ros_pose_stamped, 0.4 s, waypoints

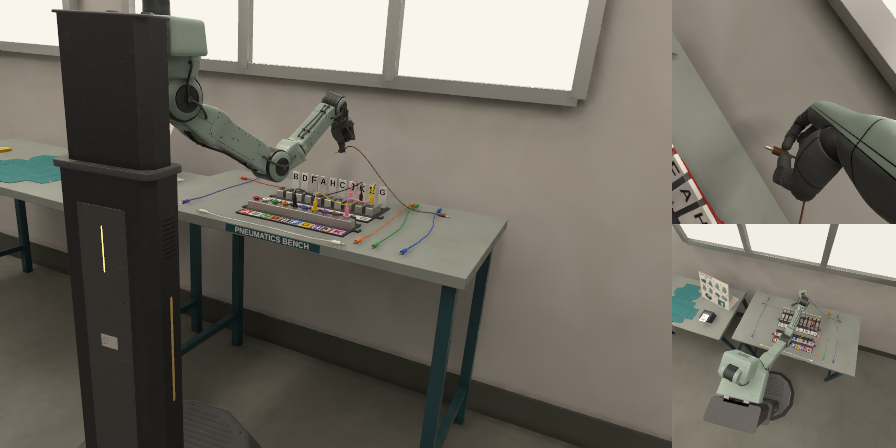R 873 -191 1038, 30 -17 -94, 93 27 25, 0, tips 23 44 127, 25 70 130, 8 53 76, -13 51 68. Base. Camera -1057 -833 1400, 90 31 -31, 34 -94 7
pose: {position: {x: 0.8727, y: -0.1907, z: 1.0381}, orientation: {x: 0.605, y: 0.777, z: 0.027, w: 0.175}}
gripper: {position: 0.0000}
thumb: {thumb_x: 0.0226, thumb_y: 0.0443, thumb_z: 0.1274}
index: {index_x: 0.0255, index_y: 0.0704, index_z: 0.1300}
middle: {middle_x: 0.0078, middle_y: 0.0534, middle_z: 0.0759}
ring: {ring_x: -0.0135, ring_y: 0.0507, ring_z: 0.0678}
base: {forward: 0.0000, left: 0.0000, turn_left: 0.000}

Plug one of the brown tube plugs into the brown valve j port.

pose: {position: {x: 0.8608, y: -0.2068, z: 1.1420}, orientation: {x: 0.494, y: 0.803, z: -0.016, w: 0.332}}
thumb: {thumb_x: 0.0248, thumb_y: 0.0594, thumb_z: 0.1190}
index: {index_x: 0.0274, index_y: 0.0555, index_z: 0.1211}
middle: {middle_x: 0.0078, middle_y: 0.0529, middle_z: 0.0766}
ring: {ring_x: -0.0134, ring_y: 0.0505, ring_z: 0.0682}
base: {forward: -0.0001, left: 0.0000, turn_left: 0.000}
